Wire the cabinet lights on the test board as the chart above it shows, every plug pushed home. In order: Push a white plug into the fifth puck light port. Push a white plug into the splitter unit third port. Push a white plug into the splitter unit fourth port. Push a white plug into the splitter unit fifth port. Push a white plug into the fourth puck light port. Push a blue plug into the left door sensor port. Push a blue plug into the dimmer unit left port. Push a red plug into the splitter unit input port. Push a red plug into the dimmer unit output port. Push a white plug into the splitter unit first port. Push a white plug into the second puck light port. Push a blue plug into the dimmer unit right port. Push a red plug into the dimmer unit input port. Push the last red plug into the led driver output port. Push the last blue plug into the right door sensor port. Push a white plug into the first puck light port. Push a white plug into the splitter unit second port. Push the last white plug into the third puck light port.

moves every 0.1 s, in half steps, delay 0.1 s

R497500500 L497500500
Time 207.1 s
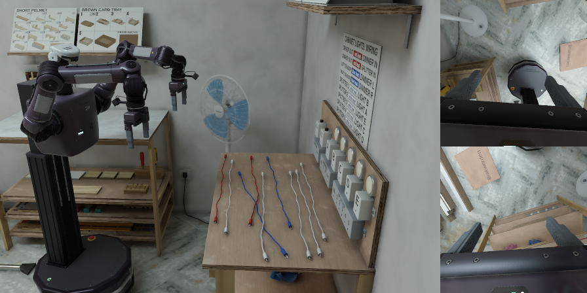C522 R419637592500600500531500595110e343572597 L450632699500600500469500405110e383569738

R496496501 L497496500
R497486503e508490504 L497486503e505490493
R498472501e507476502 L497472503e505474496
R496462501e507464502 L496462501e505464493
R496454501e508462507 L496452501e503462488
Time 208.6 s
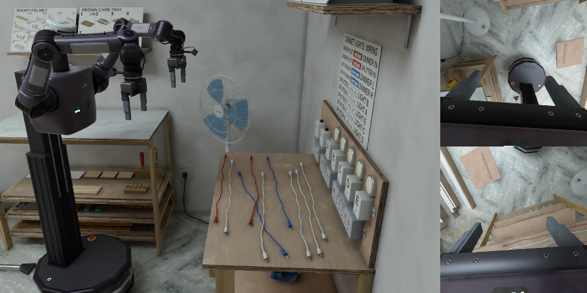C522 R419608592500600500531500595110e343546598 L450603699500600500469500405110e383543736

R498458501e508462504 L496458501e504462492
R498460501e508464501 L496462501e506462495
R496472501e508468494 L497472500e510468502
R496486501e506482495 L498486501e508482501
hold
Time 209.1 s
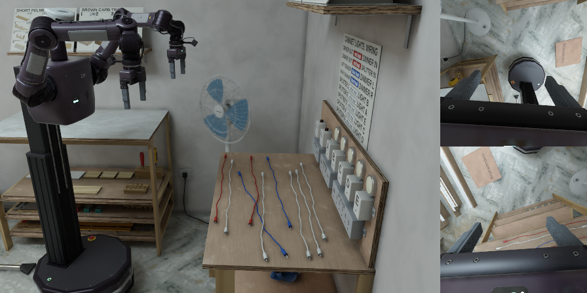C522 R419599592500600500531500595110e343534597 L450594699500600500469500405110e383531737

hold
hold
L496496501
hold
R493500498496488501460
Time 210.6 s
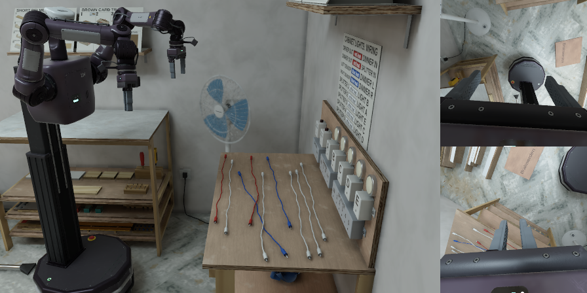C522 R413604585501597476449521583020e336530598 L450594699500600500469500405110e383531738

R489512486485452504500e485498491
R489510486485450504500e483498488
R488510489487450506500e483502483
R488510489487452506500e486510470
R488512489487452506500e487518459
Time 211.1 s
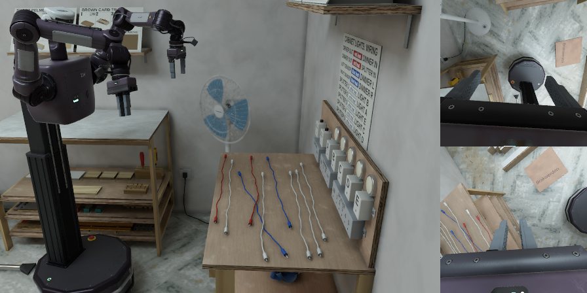C522 R411607581510593466416526547020e330529594 L450594699500600500469500405110e383531737

R488512489487450506500e487522454
R488512489487450506500e482520458
R490510490485452504500e480522459
R490508490485452504500e479524461
R488510492487452506500e479530458
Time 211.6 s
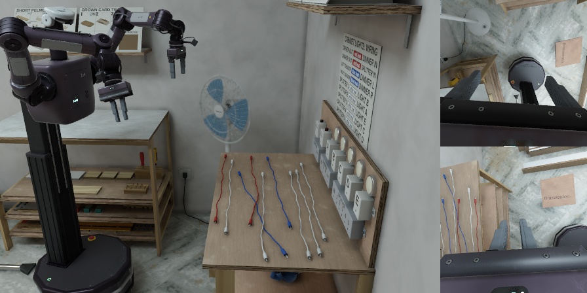C522 R408611578524589462403525499020e323534582 L450594699500600500469500405110e383531738

R489510493487450506500e476532458
R490512490487450506500e475538456
R491512492487450506500e473540457
R489512493487450506500e473546457
R489510493485452504500e472548458
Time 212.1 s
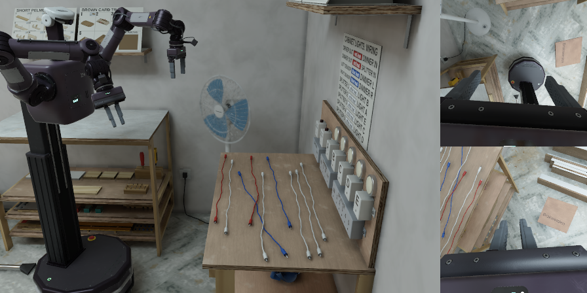C522 R406614575537586465415516451020e315544570 L450593699500600500469500405110e383531737

R488512494485452504500e473554460
R488512494487450506500e471556464
R488512494487450506500e471560467
R489510496487450506500e472558471
R490508498488462504500e482544481
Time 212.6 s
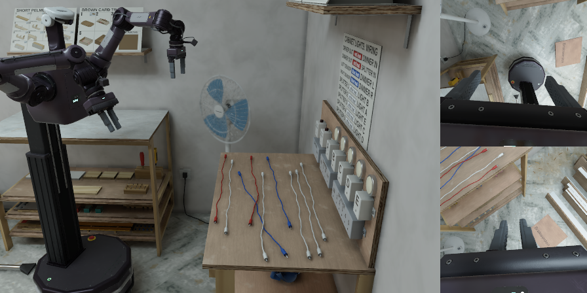C522 R403618573548584474447504415020e305560559 L450593699500600500469500405110e383531737

R494504499494482502500
hold
hold
hold
hold
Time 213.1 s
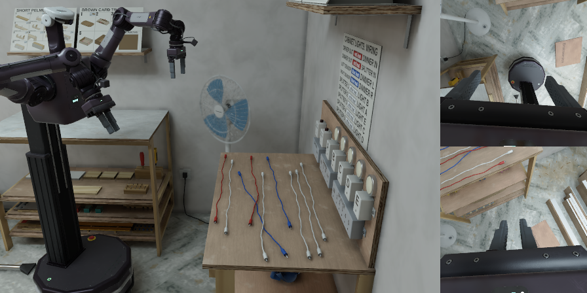C522 R403619572549584477458500409020e302566556 L450594699500600500469500405110e383531737

R497496503
R495496504
R497496505
hold
hold
hold
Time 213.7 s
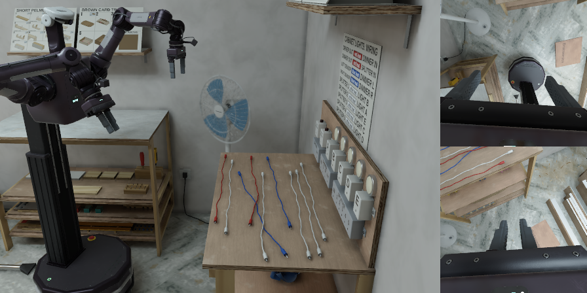C522 R402618572549584477458500409020e302566556 L450593699500600500469500405110e383531737

B501500500
B504500502
B509499504
B514499506
B519498507
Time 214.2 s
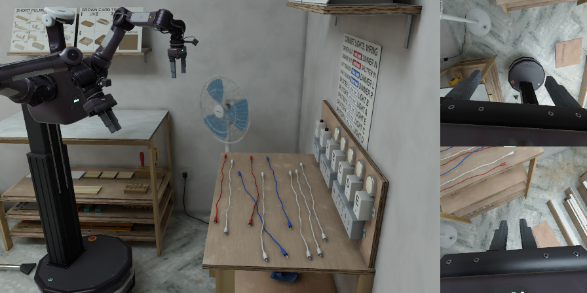C522 R405618572550584477459500409020e305566556 L451593699500600500470500405110e385531737

B524498509
B528498511
B531498512
B535497514
B538497515
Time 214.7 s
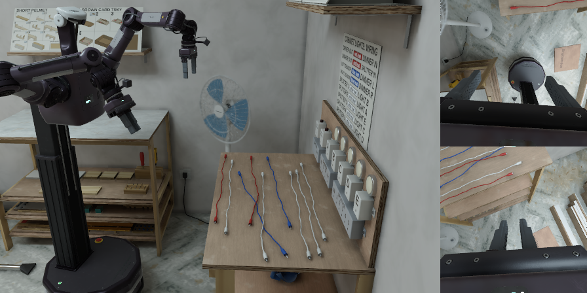C522 R424618571550584479462500407020e323565551 L465594699500600500474500403110e396531735

B541497516
B544497517
B547497519
B549496520
B550496520
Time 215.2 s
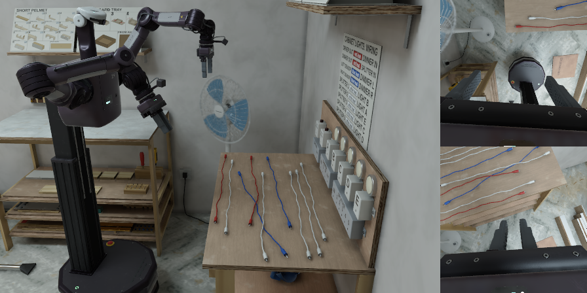C522 R455618570552584483469500405020e354566543 L487593701500600500481500402110e414531732

B551496520
B551497520
B552497520
B552496520
B551496520
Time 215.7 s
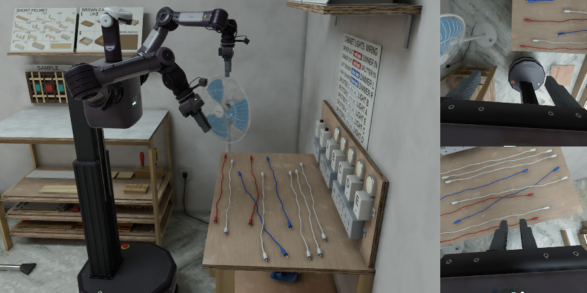C522 R490618572553584487476500403020e391566537 L512593705500600500488500401110e437531730

B549497520
B548497519
B546497519
B543497518
B540497516
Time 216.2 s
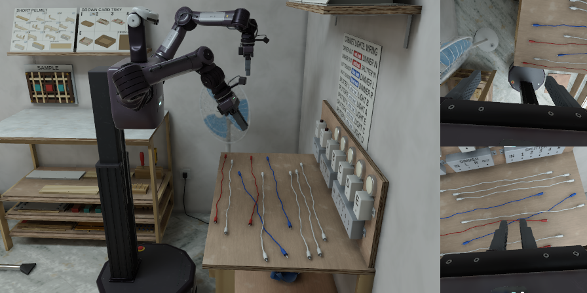C522 R524618576554584491484500401020e428566534 L535593711500600500496500400110e459531730

B538497514
B534497513
B530497512
B526498511
B522498509
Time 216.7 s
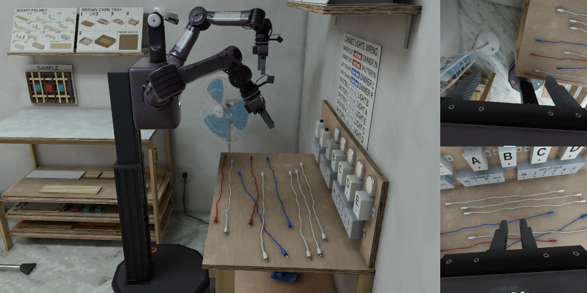C522 R547619581554584494489500401020e455566534 L552594716500600500501500400110e475531731

B518499507
B513499505
B508499503
hold
hold
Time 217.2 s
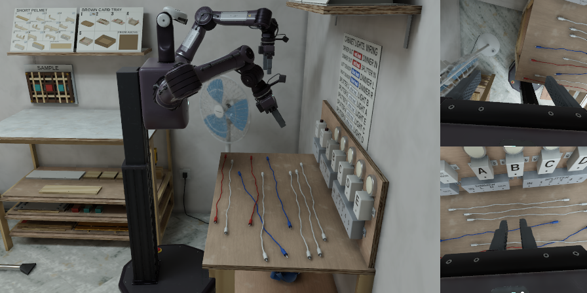C522 R557618583554584495491500400020e467566534 L558594718500600500503500400110e482530732

hold
hold
hold
hold
hold
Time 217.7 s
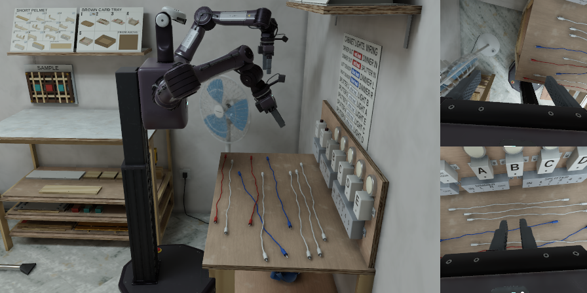C522 R556618583554584495491500400020e467566534 L558593718500600500503500400110e482531732

hold
hold
hold
L495502507497500500500
L492504512493500501500
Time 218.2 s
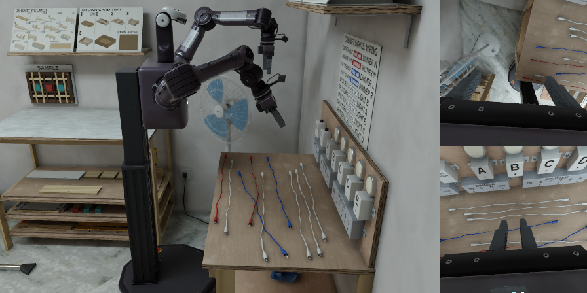C522 R556618583554584495491500400020e467566534 L558593718500600500503500400110e482531732

L485504517487500500500
L478504520484500500500
L472504523480500498500
L471506521478500498500
L468506518475500497500
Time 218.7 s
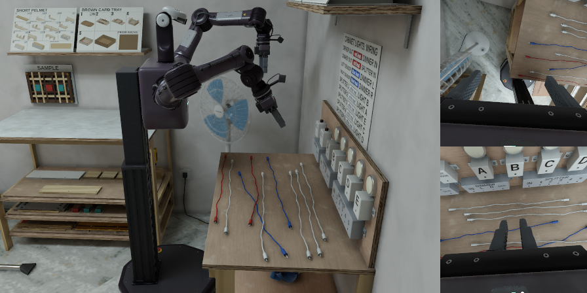C522 R556618583554584495491500400020e467566534 L553595723501599485503485401110e478533744

L467506513473502496500
L468504508472504494500
L468502502474504493500
L472500500477504493500
L475498497479504493500
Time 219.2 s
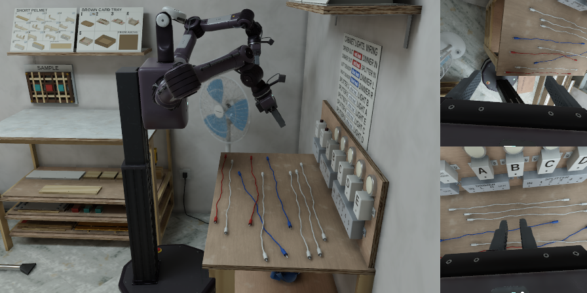C522 R556618583554584495491500400020e467566534 L545596725505592461499461408110e467543765

L479498496485502494500
L486498496489502496500
L490498498493502498500
hold
hold
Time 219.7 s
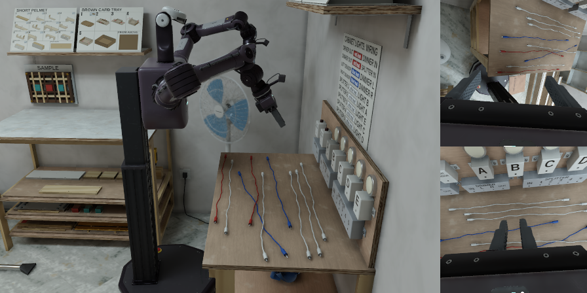C522 R556618583554584495491500400020e467566534 L541596725508587451495451413110e461551774

hold
hold
hold
L494498499
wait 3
R504496479500510500504
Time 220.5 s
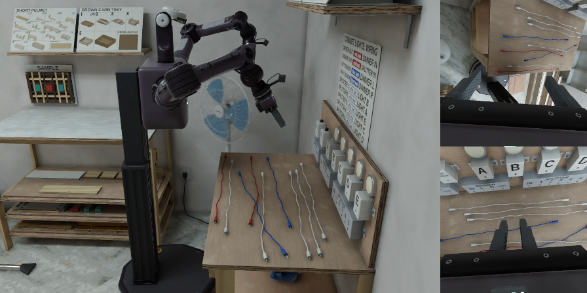C522 R556618583554584495491500400020e467566534 L541596724508587451496451413110e461552774

R508498455500522500500
R513524430500534500500
R517554412500542500500
R518568404500546500500e513512500
R518570401499548498500
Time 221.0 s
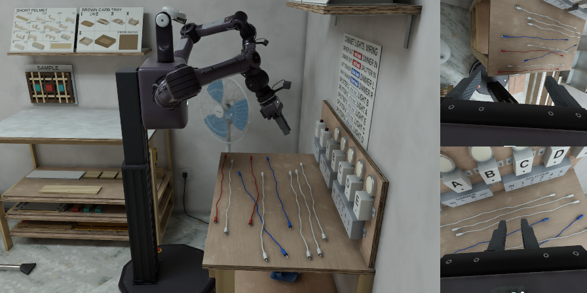C522 R559624569551584482468500405024e468568534 L541596725508587451496451413110e461552774

R518568404499548498500
R516568405500548500500e533518507
R517568407499548498500e540520509
R517570407499546498500e546522512
R516568405499546498500e549522517
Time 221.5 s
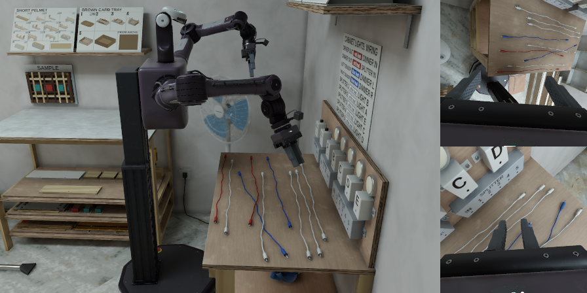C522 R565644542538584461429500430024e475573535 L541596724508587451496451413110e461552774

R517568407499546498500e556526522
R516568408500546500500e564528528
R517568409500546500500e569538535
R515566416499544498500
R514566425499540498500
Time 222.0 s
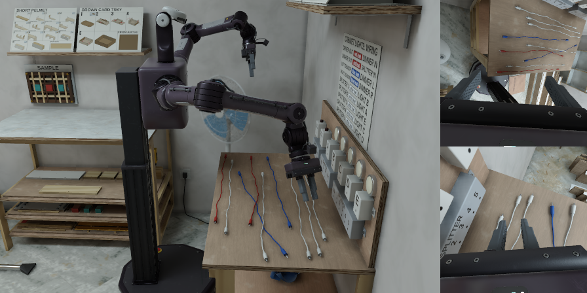C522 R570663515517584449405499468024e490580541 L541596724508587451496451413110e461552775

R512562447499528498500
R506558472500512497500e535554531 Le505498496
R501548489
R496538495500500500500
R497520500
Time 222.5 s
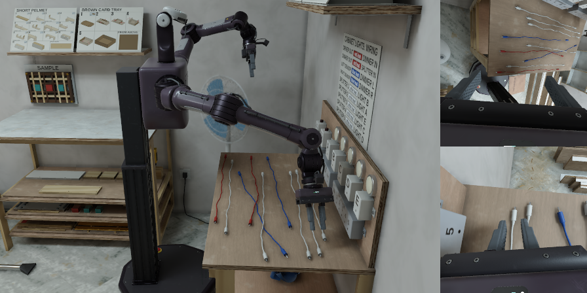C522 R573681502506584446401500489024e501593549 L541596724508587451496451413110e461552775

hold
hold
hold
R497510500499502498500
R496522498499504498500
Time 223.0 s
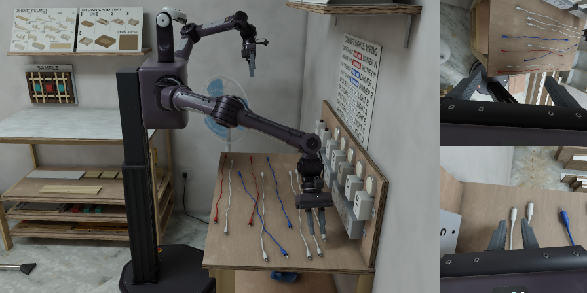C522 R573684502506584446401500489024e502595550 L541596724508587451496451413110e461552774

R497530490
R499532480
R499532480
R498528481
R497520487
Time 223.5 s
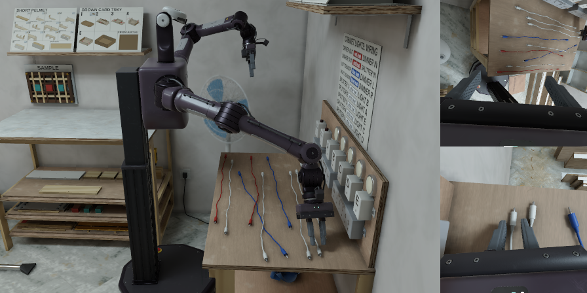C522 R574692498505584445400500491024e505602554 L541596724508587451496451413110e461552774

R498514491
R496506495500500500500
R496500501
hold
hold
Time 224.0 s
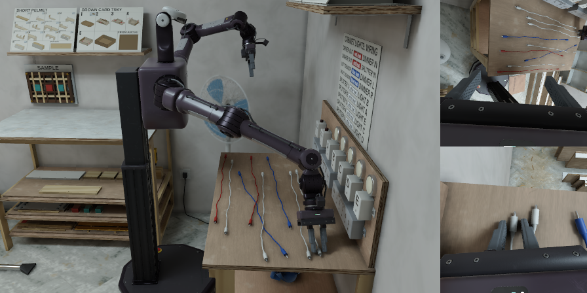C522 R574696496505584445400500491024e507607558 L541596725508587451496451413110e461552775

R496500501500500500476
hold
hold
hold
hold
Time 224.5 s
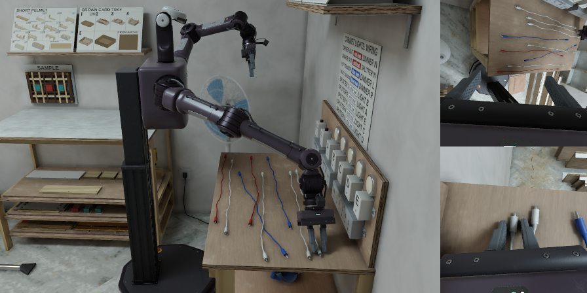C522 R574696496505584445400500491024e507607558 L541596724508587451495451413110e461552774

hold
R494496502
R495474507
R493448511500498500500
R497428512500488500500
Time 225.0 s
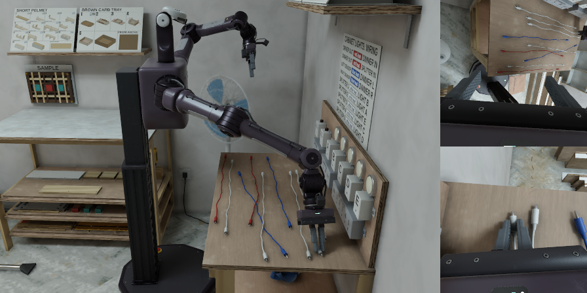C522 R574694496505584445400500491010e506604556 L541596724508587451496451413110e461552774

R502420509500474500500
R506428501500460500500
R509440495500452500500
R511446494502448499500
R511448494502448499500
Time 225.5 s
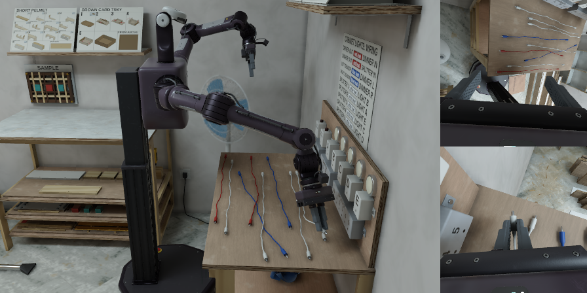C522 R576675497520584449407500463010e493589542 L541596724508587451495451413110e461552775

R512450496500448500500e448498470
R510448497500448500500e457504475
R508448494500448500500
R510448497500446500500
R510450497500446500500
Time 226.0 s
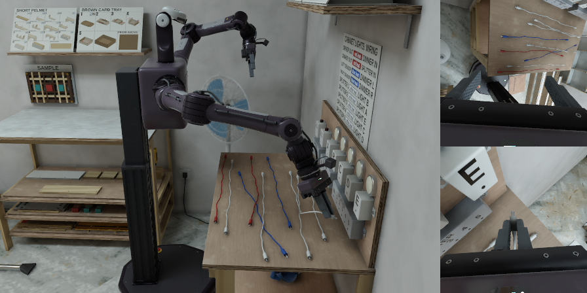C522 R579661495542584466437500422010e478587533 L541596724508587451496451413110e461552774

R510452497500448500500
R510454497500448500500
R512460496500450500500
R516492497500464500500
R520524499499480498500
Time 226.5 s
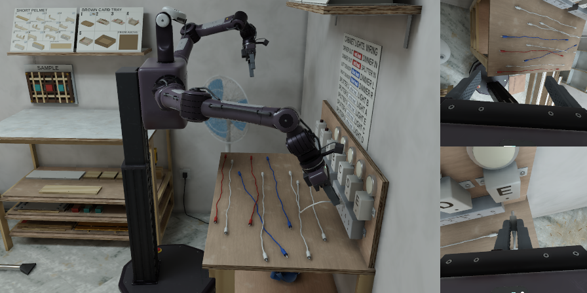C522 R583649494553584491482500402010e478584533 L541596724508587451496451413110e461552774

R520538499499492498500
R513534500
R504518502
hold
hold
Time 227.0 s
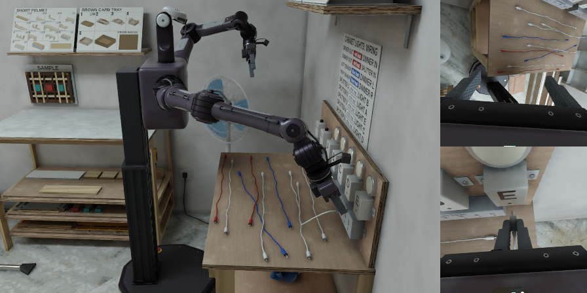C522 R588657493554584496492500400010e485587537 L541596724508587451496451413110e461552774

hold
hold
hold
hold
hold
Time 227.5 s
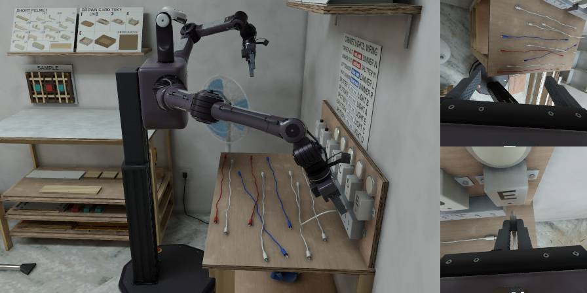C522 R588657493554584495491500400010e485587537 L541596724508587451496451413110e461552774

R498496504
hold
hold
hold
hold
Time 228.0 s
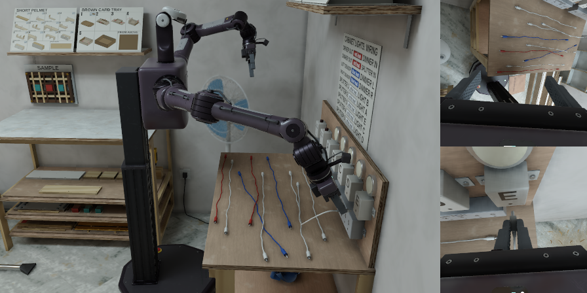C522 R588657493554584495491500400010e486587537 L541596724508587451496451413110e461552774

hold
hold
R505496503500498500500
R515496506
R515496506
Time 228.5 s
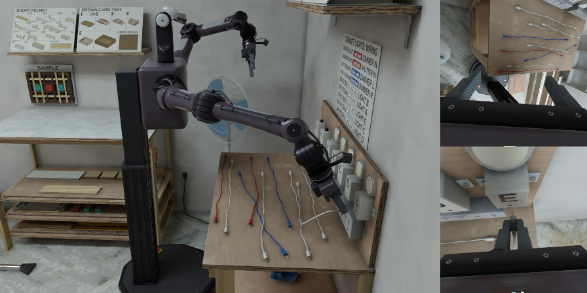C522 R589657493554584496492500400010e487587538 L541596724508587451495451413110e461552774

R511496504
R511496501
R514496502
R518496501
R523496500
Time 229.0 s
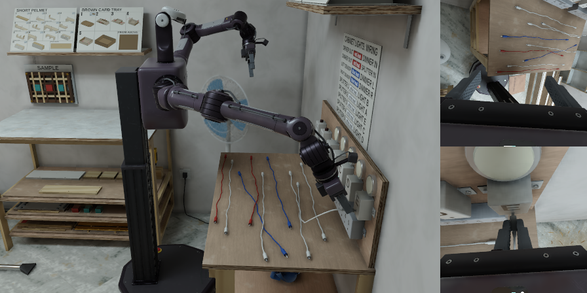C522 R592657493553585496492501400010e494588542 L540596724508587451495451413110e461552774

R520494499
R516496500
R503498500
R494498502
R493496501
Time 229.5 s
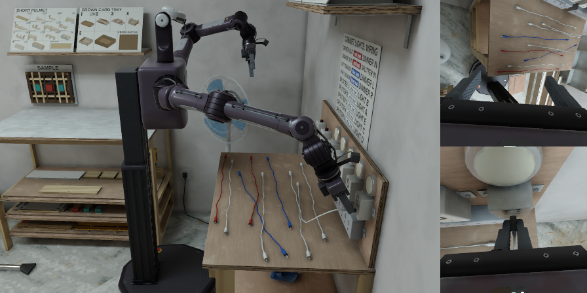C522 R594657493554584496492500400010e497589545 L541596724508587451495451413110e461551774

R494496502
R495496504
hold
R495496504500500500510
R495496504500500500509
hold
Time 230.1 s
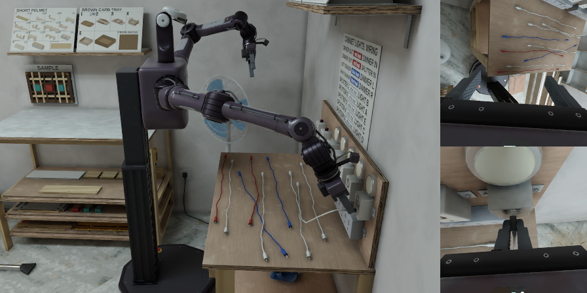C522 R594657493554584496492500400010e494588543 L541596724508587451496451413110e461552774

hold
hold
hold
R494494502
R484478505
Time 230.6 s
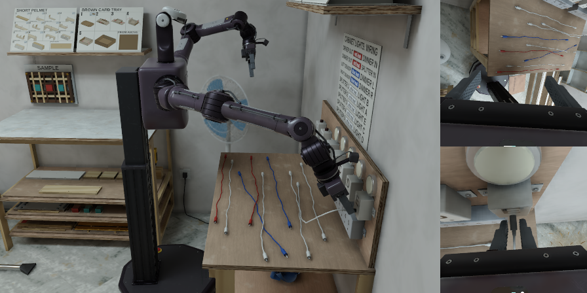C522 R593656493554584496492500400019e494588543 L541596724508587451495451413110e461552774

R472456510500498500500
R467438529500488500500
R470436555500476500500
R479456589500466500500
R487482615500458500500
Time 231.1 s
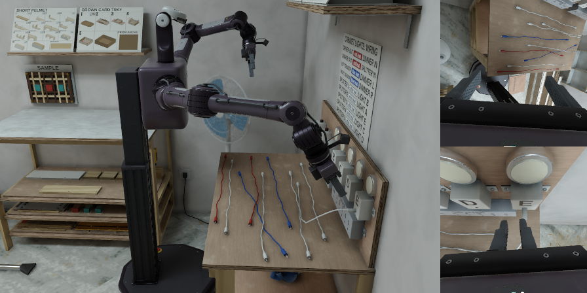C522 R587644502555584502505500400019e483582536 L541596724508587451495451413110e461552774

R492494627500454500500
R492500627501454502500
R492504627501454502500e501492502
R490508626500454500500e509492505
R491518623500454500500e516496507
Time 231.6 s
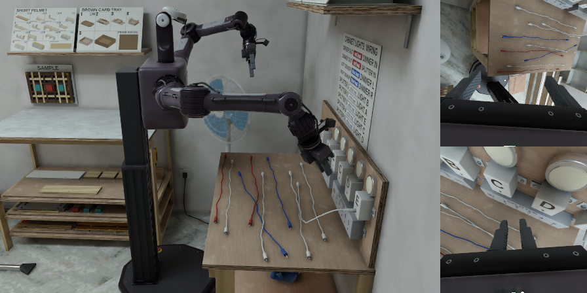C522 R585643536548584525546500411019e476581533 L541596724508587451496451413110e461551774

R488532620501454502500e528500513
R489542614503456500500e534502517
R492550612502456499500
R491554607500456500500
R490554606500456500500
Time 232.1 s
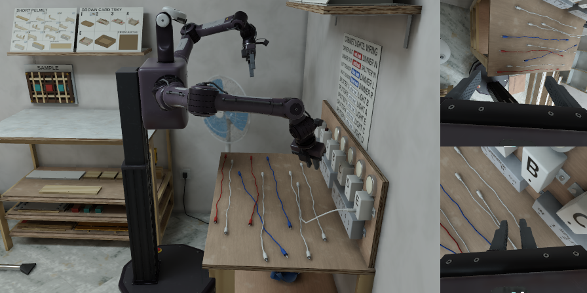C522 R583655568533584543579500439019e482581536 L541596724508587451496451413110e461552774

R488554607502456499500
R488554604502458499500
R489554601500458500500
R490556593500462500500
R494558563500476500500
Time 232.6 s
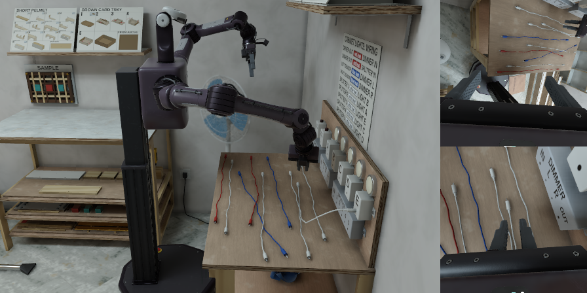C522 R580671597513584553597500477019e497584546 L541596724508587451496451413110e461552774

R496556534500488500500
R497546515
R497536505
R497520500
hold
